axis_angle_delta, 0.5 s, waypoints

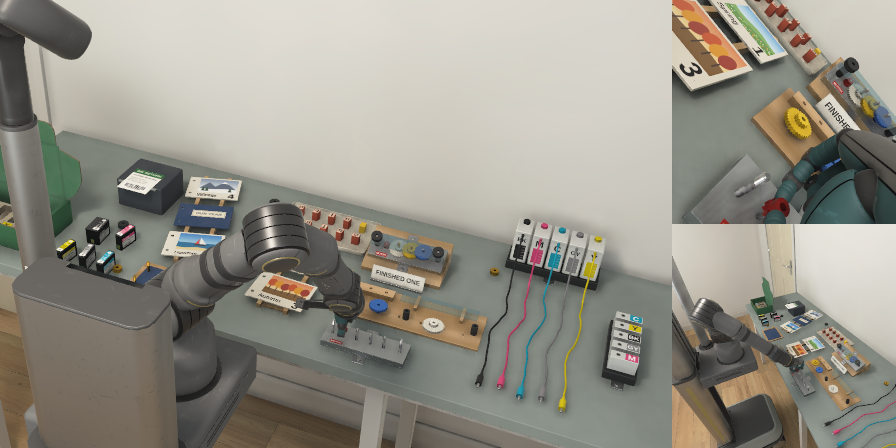R 355 -212 29, 1 -1 -100, 100 4 1, 2, tips 15 27 90, 16 47 92, 5 37 53. Base. Camera -894 -551 1166, 79 24 -56, 33 -94 7

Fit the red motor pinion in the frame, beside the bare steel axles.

position: 0.0 0.0 -0.4; rotation: 0.51 0.04 -0.86 0.4; gripper: 0.0; thumb: 0.0 0.4 -0.1; index: 0.0 -0.3 -0.3; middle: 0.0 0.0 0.1
base: 0.0 0.0 0.0
